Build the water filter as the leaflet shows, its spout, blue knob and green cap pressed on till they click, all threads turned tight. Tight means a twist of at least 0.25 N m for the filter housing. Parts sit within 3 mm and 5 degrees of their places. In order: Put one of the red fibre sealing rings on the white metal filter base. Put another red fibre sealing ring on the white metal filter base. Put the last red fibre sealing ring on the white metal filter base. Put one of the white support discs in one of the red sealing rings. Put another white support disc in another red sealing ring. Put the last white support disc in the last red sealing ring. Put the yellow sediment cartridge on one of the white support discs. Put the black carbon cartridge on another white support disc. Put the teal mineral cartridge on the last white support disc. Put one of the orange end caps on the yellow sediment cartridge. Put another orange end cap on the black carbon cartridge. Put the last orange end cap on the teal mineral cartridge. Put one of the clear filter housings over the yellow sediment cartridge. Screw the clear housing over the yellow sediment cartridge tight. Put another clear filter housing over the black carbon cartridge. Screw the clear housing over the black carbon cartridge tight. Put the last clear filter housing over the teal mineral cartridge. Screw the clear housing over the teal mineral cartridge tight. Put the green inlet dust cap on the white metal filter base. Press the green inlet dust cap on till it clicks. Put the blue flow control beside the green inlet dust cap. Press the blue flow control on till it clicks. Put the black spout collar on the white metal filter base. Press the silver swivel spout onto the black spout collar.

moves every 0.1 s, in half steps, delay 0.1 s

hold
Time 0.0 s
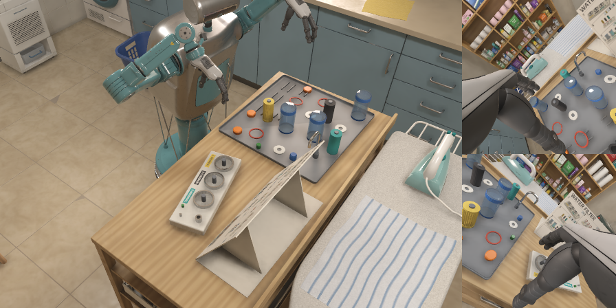C546 R487731555500600500574500433096t515488623i521606624m504606625e410719548 L561698596500600500426500567096t515512623i523394624m506394625e556691672

hold
Li501500500
Li502500500m501500500
Li502500500m502500500
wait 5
R500496500 L500496500
R498488502e507498497 L498488502e501498494
R498478502e509492496 L495476503e502494490
R498468502e509480497 L497466504e497484491
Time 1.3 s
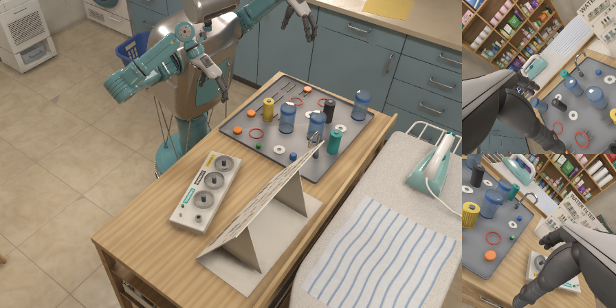C546 R487729555500600500574500433096t515488623i521606624m504606625e410719548 L561696596500600500426500567096t515512623i523394624m506394625e556690671

R498460502498500500500e506470501 L500458502e491474492
R500450502e506464503 L500452502498500498500e485468493
R500446502e511464504 L498448500e477468490
R500456500e510470502 L500456500500500500500e481470491
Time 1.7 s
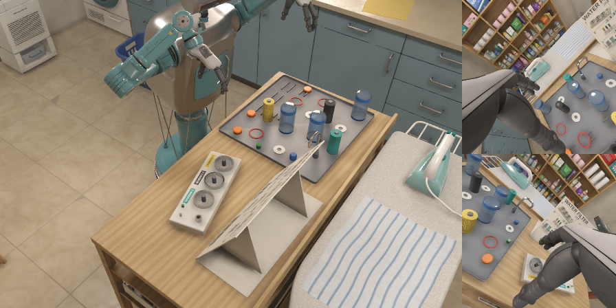C546 R486719556501600499574499433096t515488623i521606624m504606625e412713548 L560687597501600499426501567096t515512623i523394624m506394625e554685670

R500462500e501468504 L500460500e485466495
R500460502e499464506 L500460500e486464498
R500456502e501462506 L498458500e484464497
R500458498e501462506 L500456500e482462497
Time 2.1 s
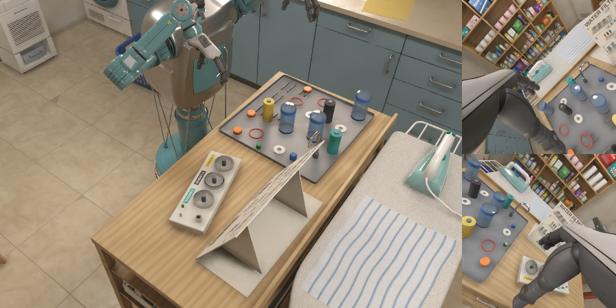C546 R486710556501600499574499433096t515488623i521606624m504606625e413705549 L560678597500600499426501567096t515512623i523394624m506394625e550678668

R500456498e501462506 L500456500e480462496
R500458500e501464506 L500458500e482462497
R500458500e501464506 L500458498e482462497
R502456500e501462506 L502456498e480458498
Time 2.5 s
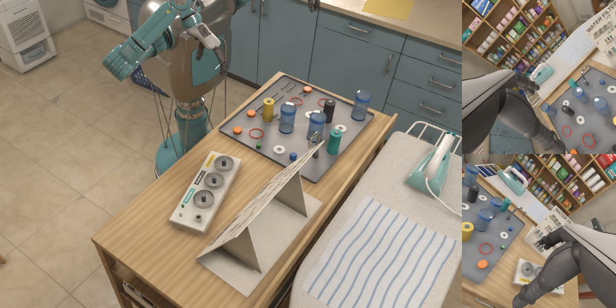C546 R486701556500600499574499433096t515488623i521606624m504606625e414697550 L560668597500600499426501567096t515512623i523394624m506394625e546670668

R500458500e501462506 L500460500e482460499
R500464500e501466504 L500462500e484464499
R500462498e501466504 L502460498e482462497
R502456498e503462505 L502456498e476458496
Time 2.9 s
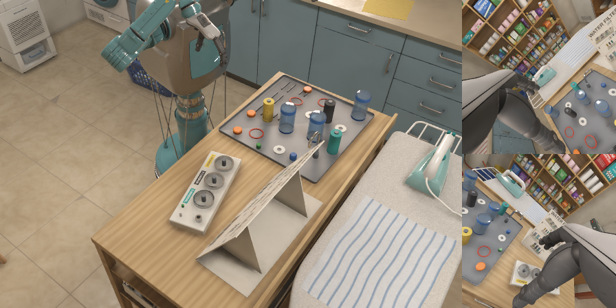C546 R486693556500600499574499433096t515488623i521606624m504606625e414690551 L560660597500600499426501567096t515512623i523394624m506394625e542662667

R502456500e503462505 L500458500e476458496
R500462500e501468504 L500464500e482464497
R500466498e501470504 L500466498e484466497
R502466498e504470503 L502464498e482462497
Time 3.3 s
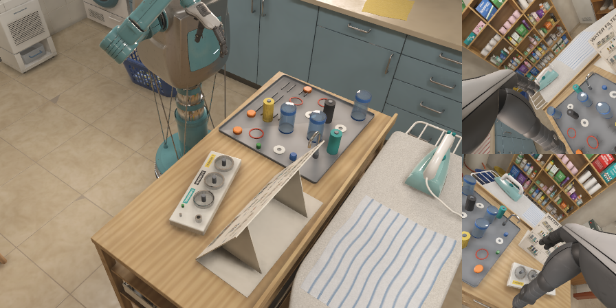C546 R486684555500600499574499433096t515488623i521606624m504606625e415682552 L560651597500600500426501567096t515512623i523394624m506394625e538653666

R502462500e506468503 L500462498e476460496
R500462500e506470503 L500464498e474460495
R500466498502500500500e508474503 L502466498e474462495
R502472498e506478501 L502472498502500500500e487468496
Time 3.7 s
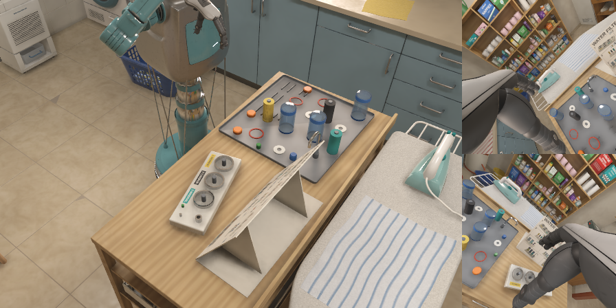C546 R487676555500600499574499433096t515488623i521606624m504606625e416675553 L560644597500600499426501567096t515512623i523394624m506394625e533645666

R502480498e504482501 L502482498e509480497
Re506496499 L502492498
hold
hold
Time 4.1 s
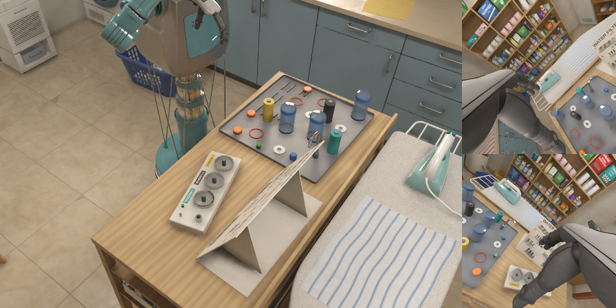C546 R487673555500600500574500433096t515488623i521606624m504606625e417672553 L561641596500600500426500567096t515512623i523394624m506394625e533641665

hold
hold
hold
B501499499
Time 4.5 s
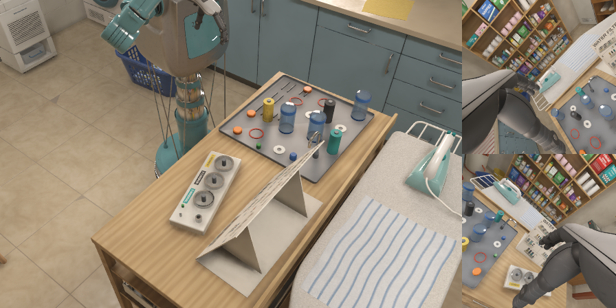C546 R487673555500600500574500433096t515488623i521606624m504606625e417673553 L561641596500600500426500567096t515512623i523394624m506394625e532641665

B504494496
B508486492
B513478487
B517470482
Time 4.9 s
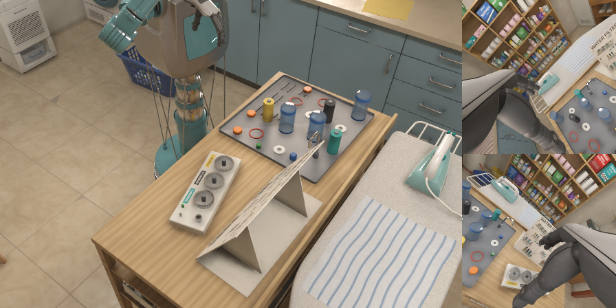C546 R484673551500600500573500431096t515488623i521606624m504606625e415673550 L559640591500600500427500569096t515512623i523394624m506394625e532641661

B521463478
B525457474
B528452471
B530448468
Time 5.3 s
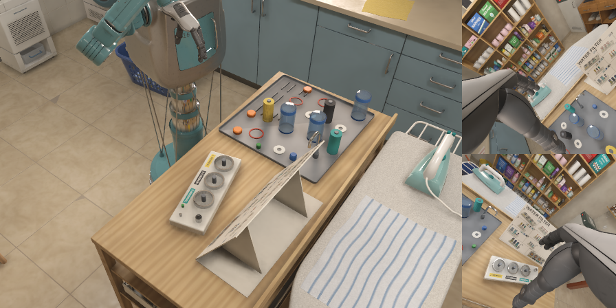C546 R470673529500600500568500426096t515488623i521606624m504606625e402673535 L547641564500600500433500574096t515512623i523394624m506394625e526641638

B532445466
B533442465
B533441464
B533441464
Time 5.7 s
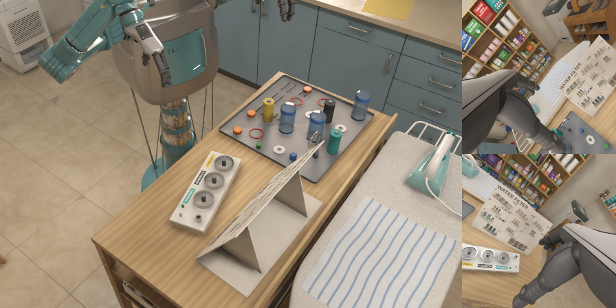C546 R447673500500600500560500420096t515488623i521606624m504606625e381673514 L528641526500600500441500580096t515512623i523394624m506394625e515641604

B533443465
B531445467
B529448469
B527453471
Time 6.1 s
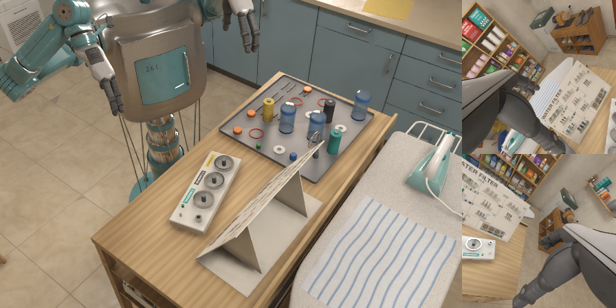C546 R421673473500600500551500414096t515488623i521606624m504606625e357673494 L504641490500600500449500586096t515512623i523394624m506394625e499641569

B524459474
B521465479
B517472483
B512479487
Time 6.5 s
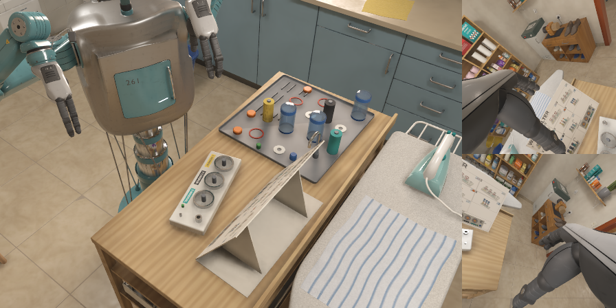C546 R401673456500600500544500410096t515488623i521606624m504606625e337673481 L485641467500600500456500590096t515512623i523394624m506394625e485641544

B507487492
hold
hold
hold
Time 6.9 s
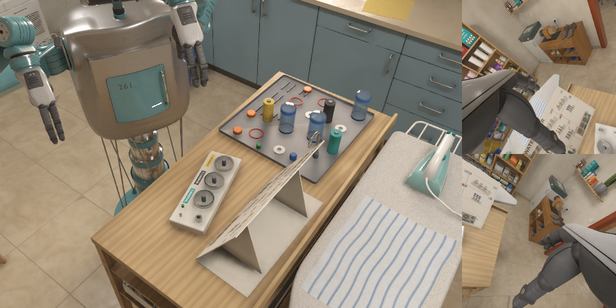C546 R395673452501600500542500409096t515488623i521606624m504606625e330673477 L479641461500600500458500591096t515512623i523394624m506394625e480641536

hold
hold
hold
hold
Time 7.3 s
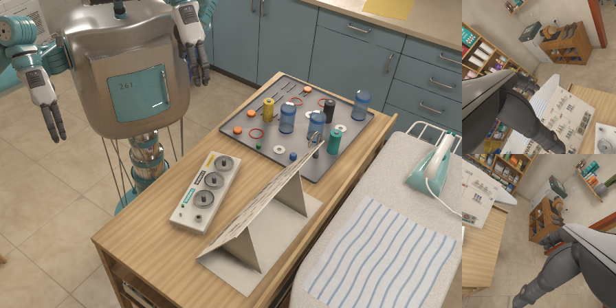C546 R395673452500600500542500409096t515488623i521606624m504606625e330673477 L480641462500600500458500591096t515512623i523394624m506394625e480641536

hold
hold
hold
L514508515t500495501i501509501m500506500
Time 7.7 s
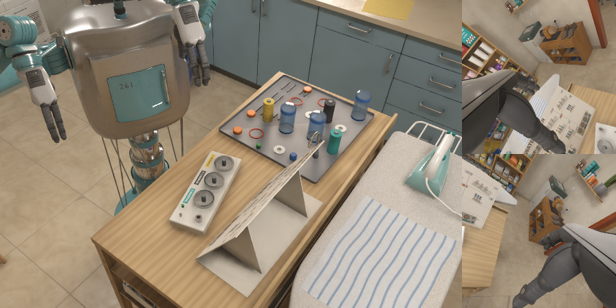C546 R395673452500600500542500409096t515488623i521606624m504606625e330673477 L480641462500600500458500591096t515512623i523394624m506394625e480641536

L528518534500498500500t500490501i501514501m500511500e595530501
L546532549t500489501i500514500m500512500e621536516
L554548561500498500500t500487500i500511500m500512500e628538533
L557560569500496500500t500488500i500505500m500512500e629538552
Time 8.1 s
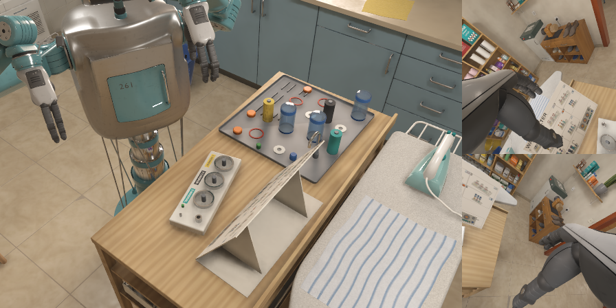C546 R396673452500600500542500409096t515488623i521606624m504606625e330673477 L486645469501600499457501590079t515502624i524410625m506405625e496646537

L560566572t500490500i500506500m500510500e618530568
L562566574502496502500m500505500e605522582
L564566575t500495500e591518592
L562564574504496503500t501478497i499511499m500510498e578516597
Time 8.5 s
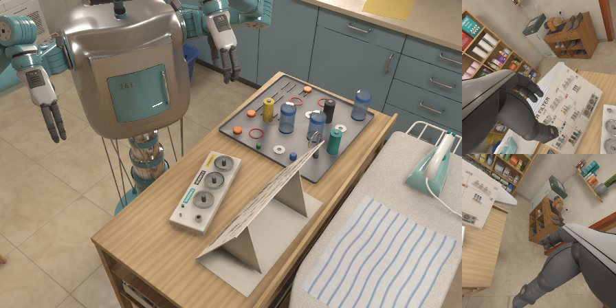C546 R396673452500600500542500409096t515488623i521606624m504606625e330673477 L499659484501600499454501589059t515490624i524416625m506416625e521653551

L562564572t500496500i500503500m500503500e567528591
L560562572502498500500t500504500i500498500m500499500e560544584
L562564572502496500500t499511501e552550583
L562562570
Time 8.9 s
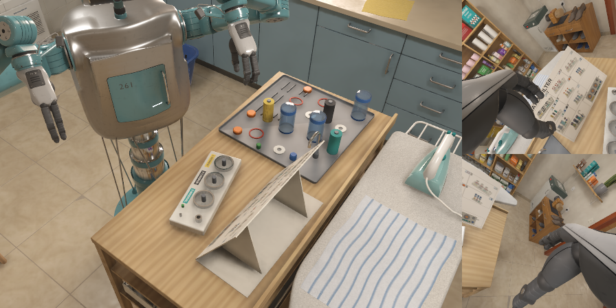C546 R395673452500600500542500409096t515488623i521606624m504606625e330673477 L512672499500600500453500588051t515485624i524419625m506419625e536659570

L562562572500496500500i500499500
L560562572500496500500
L562562572
L562562570502496500500
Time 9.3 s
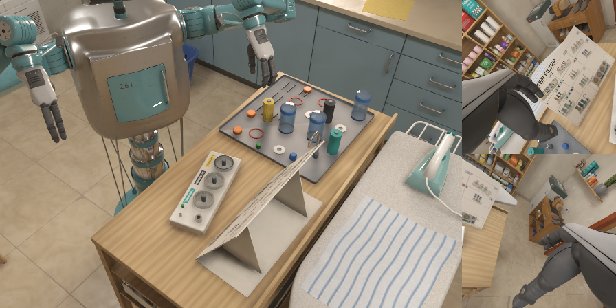C546 R396673452500600500542500409096t515488623i521606624m504606625e330673477 L525686514500600500450500587057t515489624i524417625m506417625e544670589

L560562572
L560562572500496500500
L562562572500496500500
L562562572
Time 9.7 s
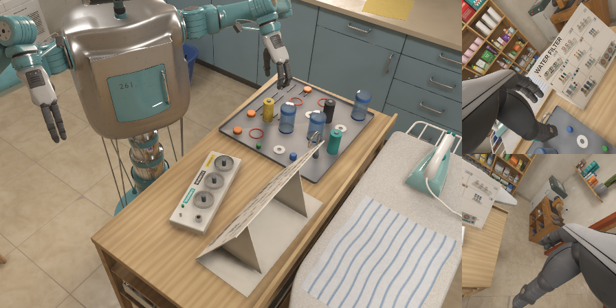C546 R396673452500600500542500409096t515488623i521606624m504606625e330673477 L538699530500600500448500585057t515489624i524417625m506417625e544680612

L562564572502496500500
L560564570
L560562570500496500500e454520583
L562562572500496500500e452518575
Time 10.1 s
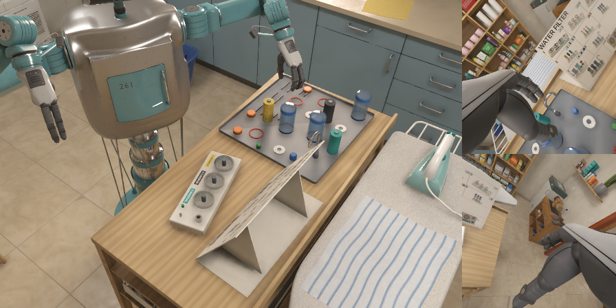C546 R396673452500600500542500409096t515488623i521606624m504606625e330673477 L551712545500600500446500584057t515489624i524417625m506417625e537686632

L562562572500496500500e454518563
L562562572500496500500
L560562572
L560564572500496500500
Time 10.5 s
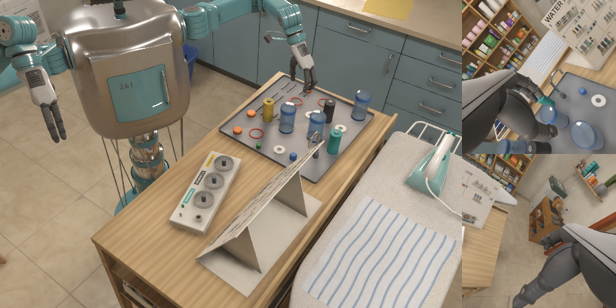C546 R396673452500600500542500409096t515488623i521606624m504606625e330673477 L564725560500600500444500583057t515489624i524417625m506417625e527690646

L562564572e473510526
L562562570500496498500e476512522
L562562572500496498500e486512512
L560564572502496500500e488512510
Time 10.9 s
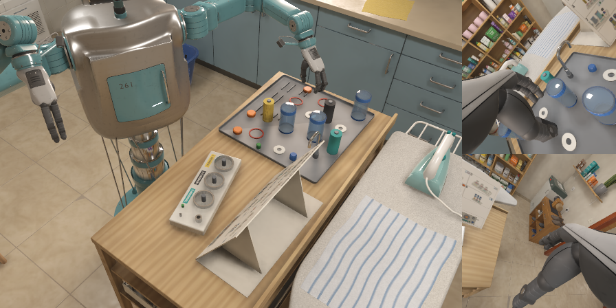C546 R396673452500600500542500409096t515488623i521606624m504606625e330672477 L577739575500600500442500581057t515489624i524417625m506417625e520691652

L560562572500496500500e495510503
L560564570500496498500e502516498
L559568568500496498500
L556574563
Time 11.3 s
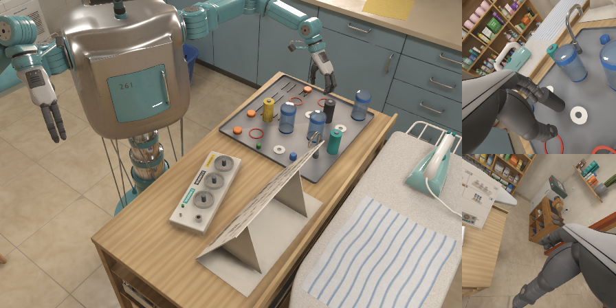C546 R395673452500600500542500409096t515488623i521606624m504606625e330673477 L589752590500600500439500580057t515489624i524417625m506417625e519694653

L549582558500496500500
L537580543
L522572524502498498500
L508550510
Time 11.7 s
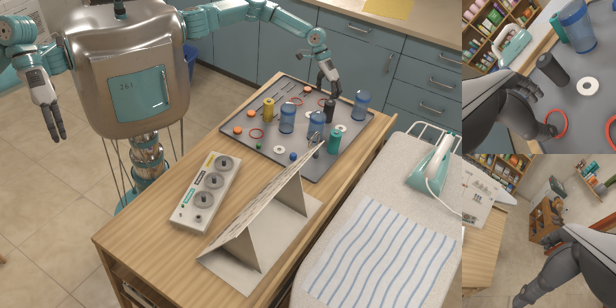C546 R396673452500600500542500409096t515488623i521606624m504606625e331673477 L598769601499600500438500578057t515489624i524417625m506417625e523699649

L502524502
hold
hold
hold
L500514500500498500500
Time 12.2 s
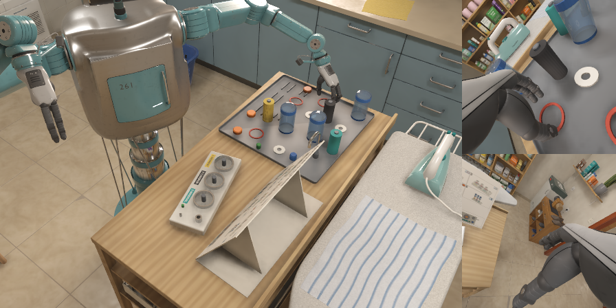C546 R395673452500600500542500409096t515488623i521606624m504606625e331673477 L599774601500600500438500578057t515489624i524417625m506417625e524701647

L500528500
L500530500
L500524500
L500514500
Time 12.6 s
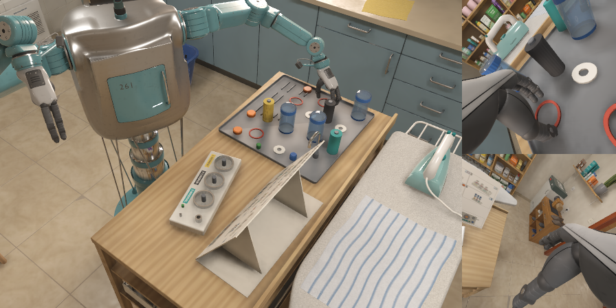C546 R396673452500600500542500409096t515488623i521606624m504606625e331673477 L599778602500600500437500578057t515489624i524417625m506417625e525703646

L500506500
L500506500500500502500m501500501
hold
hold
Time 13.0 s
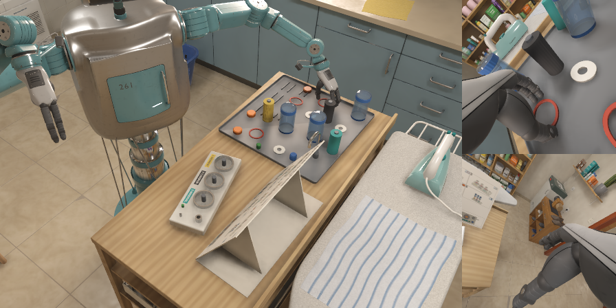C546 R395673452500600500542500409096t515488623i521606624m504606625e331673477 L599779601500600500437500578058t515490624i523417625m506418625e525704645

L498506502500500500500
Lm500498501
Lt500496500i500504500m500503500
Lt500491500i500509500m500509500
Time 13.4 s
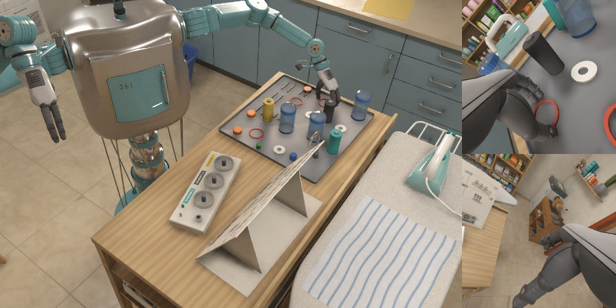C546 R395673452500600500542500409096t515488623i521606624m504606625e331673477 L599779601500600500437500578057t515490624i524417625m506418625e525704646

Lt500488500i500512500m500512500
Lt500488500i500510500m500510500
Lt500499500i500499500m500501500
Lt501495499i500500499m500502499
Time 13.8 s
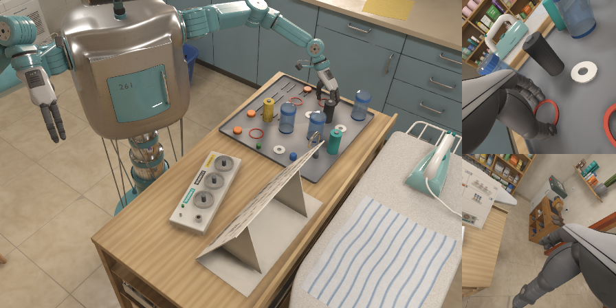C546 R395673452500600500542500409096t515488623i521606624m504606625e331673477 L599779601500600500437500578046t515487625i524427625m506424626e525704645

L499506504t501494499
L500494502i500502500
L498478500500502502500
L496458497500508502500t500494499i500503500m500504499
L493440493500518500500t500494500i500504500m500505500
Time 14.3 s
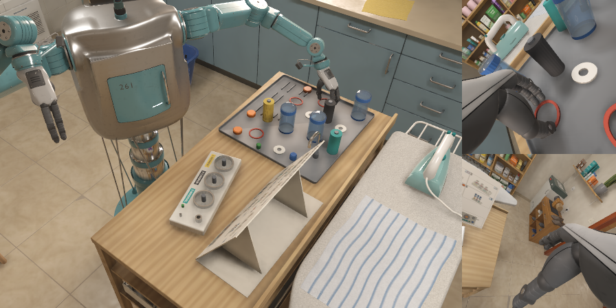C546 R396673452500600500542500409096t515488623i521606624m504606625e331673477 L599777601500600500437500578041t516482624i524426625m506426625e525703646

L480422484500528500500t500493499i500505499m500505499
L479430482500526500500t500498501i500502501m500503501
L488464490i500499500m500500501
Lt500496500i500502500m500502500
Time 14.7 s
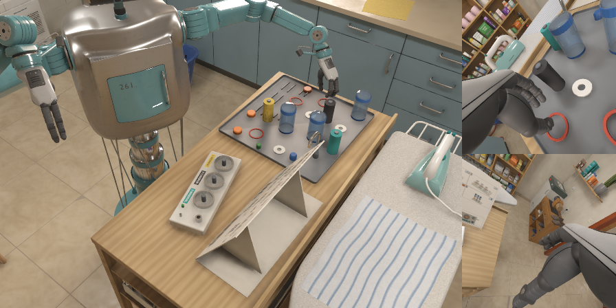C546 R395673452500600500542500409096t515488623i521606624m504606625e331673477 L596763599500600500451500587030t516476623i524431625m506431624e523699649

Lt500499500i500501500m500501500
L502496500t500501500i500499500m500499500
L502484502500498500500t499507501i500494501m500494501
L507492507500492500500t499511500i500489500m500489500
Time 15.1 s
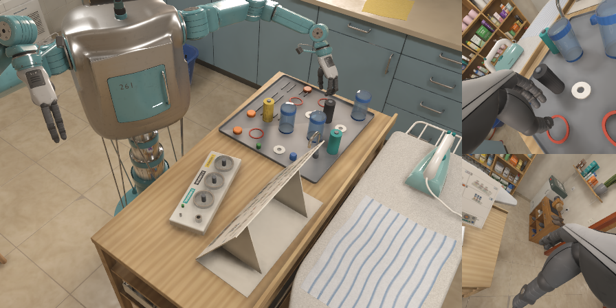C546 R396673452500600500542500409096t515488623i521606624m504606625e331673477 L596762598500600500452500588029t516475624i524431625m506431625e523699649

L517532517500482500500t500512500i500488500m500488500
L521564520500476500500
L514568513500478500500
L505552505500484498500
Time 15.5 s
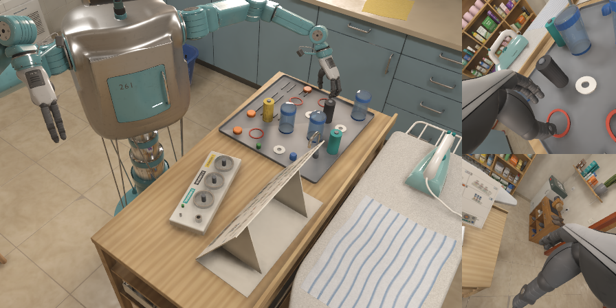C546 R395673452500600500542500409096t515488623i521606624m504606625e331673477 L599767601499600500442500582053t515487624i524419625m506419625e524700648

L500526502m500499500
L500508500
hold
hold
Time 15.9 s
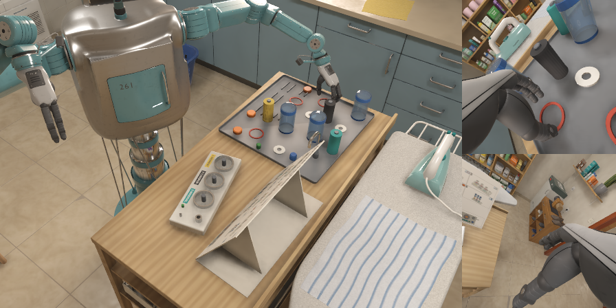C546 R395673452500600500542500409096t515488623i521606624m504606625e331673477 L599774602500600500437500578056t515489624i524418625m506417625e524701647

L500514500
L500526500
L500530500
L500524498
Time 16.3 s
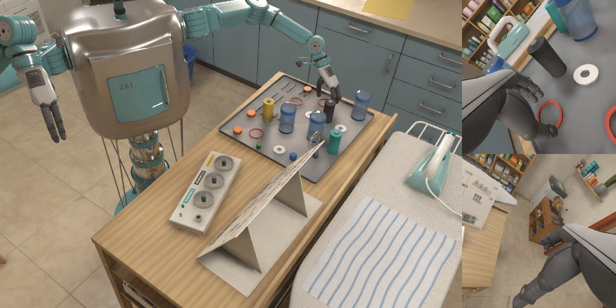C546 R395673452500600500542500409096t515488623i521606624m504606625e331673477 L599777602500600500437500578057t515489624i524418625m506417625e524702646

hold
L500506502
L500506502500500502500
hold
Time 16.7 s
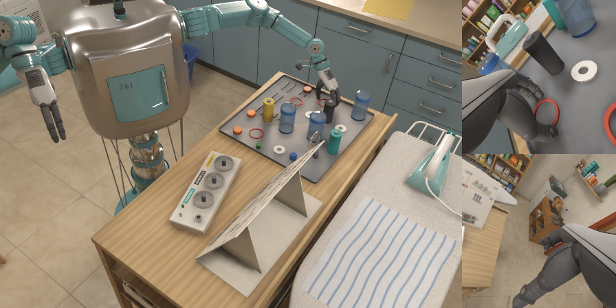C546 R395673452500600500542500409096t515488623i521606624m504606625e331673477 L599779601501600500437500578057t515490624i524418625m506418625e525703645

hold
Lt500494500i500506500m500505500
Lt500488500i500511500m500511500
Lt500487500i500512500m500512500
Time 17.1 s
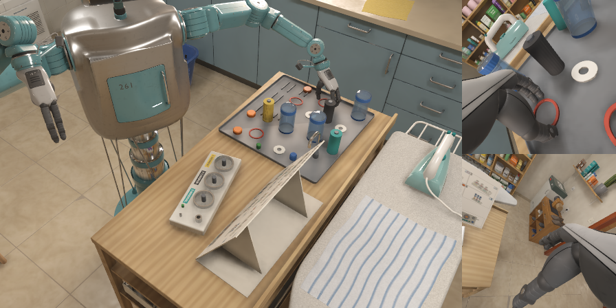C546 R395673452500600500542500409096t515488623i521606624m504606625e331673477 L599779601500600500437500578054t515489624i524420625m506420625e525703645

Lt500497500i500505500m500499500
Lt500496499i500500499m500500499
Lt501494499i499501499m500502499
hold
hold
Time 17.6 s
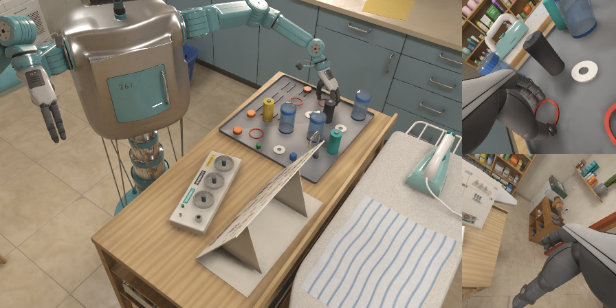C546 R395673452500600500542500409096t515488623i521606624m504606625e331673477 L599779601500600500437500578047t515486624i524424625m507423625e525703645

hold
L500504502
L500502502
hold
L498502502t500493500i500503500m500504500
L498500502
hold
L500500502t500494499i500503500m500504499
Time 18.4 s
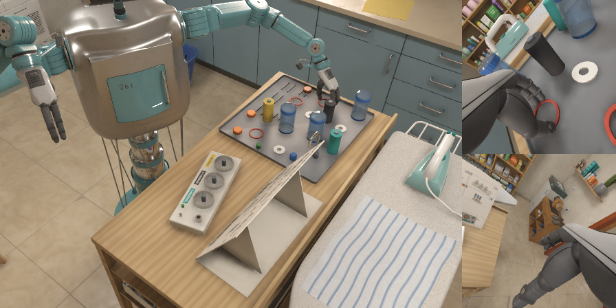C546 R395673452500600500542500409096t515488623i521606624m504606625e331673477 L599779601500600500437500578041t515482624i524427625m507425625e525703645

L500496502t501493499i500503500
L500490502t501492499i500503500m500505499
L500486500t501491499i500503500m500506499
Lt501490498
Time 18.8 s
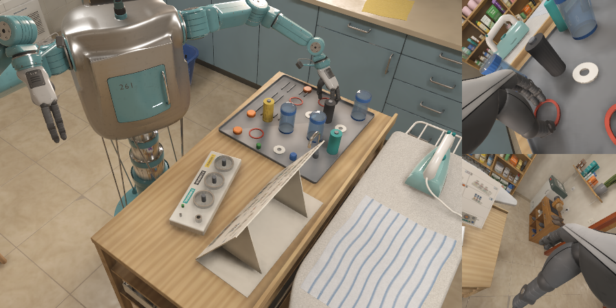C546 R396673452500600500542500409096t515488623i521606624m504606625e331673477 L599777602500600500437500578040t515482624i524429625m507425625e525703646

L500496500t501489498i499504499m499507498
hold
hold
hold
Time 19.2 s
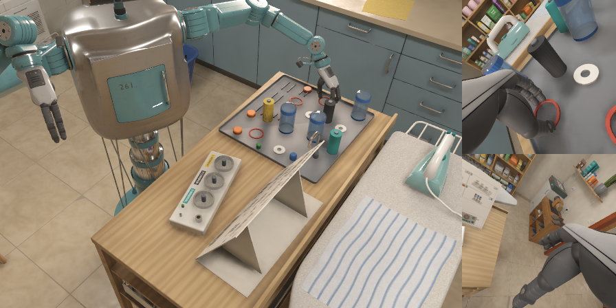C546 R396673452500600500542500409096t515488623i521606624m504606625e331673477 L599776602500600500437500578040t515481624i523428625m506425626e525702646

L498486500500504500500
L498468500500508500500
L493440493500518500500
L482418485500526500500
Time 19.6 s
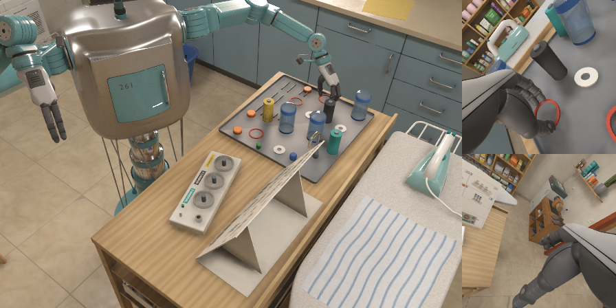C546 R396673452500600500542500409096t515488623i521606624m504606625e331673477 L599772601500600500440500580040t515482624i523428625m506425625e524701647

L467410472500532500500
L451414459500534500500
L437428444500536502500
L428444436500536502500e495492507
